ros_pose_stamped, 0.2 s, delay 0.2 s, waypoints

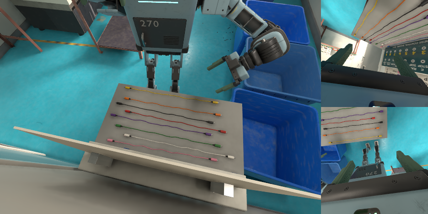R 340 -134 522, 0 0 -100, 0 -100 0, 110. L 376 273 229, 17 -73 -66, 95 29 -7, 110. Base. Camera 790 95 765, -43 -8 -90, -11 99 -3
right_pose: {position: {x: 0.3397, y: -0.1335, z: 0.5216}, orientation: {x: -1.000, y: 0.000, z: -0.002, w: 0.000}}
right_gripper: {position: 0.1100}
left_pose: {position: {x: 0.3758, y: 0.2731, z: 0.2289}, orientation: {x: 0.531, y: 0.740, z: -0.271, w: 0.312}}
left_gripper: {position: 0.1100}
base: {forward: 0.0000, left: 0.0000, turn_left: 0.000}

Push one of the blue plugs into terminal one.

right_pose: {position: {x: 0.3399, y: -0.1336, z: 0.5213}, orientation: {x: -1.000, y: 0.000, z: 0.000, w: 0.000}}
left_pose: {position: {x: 0.3632, y: 0.3064, z: 0.1960}, orientation: {x: 0.580, y: 0.747, z: -0.206, w: 0.252}}
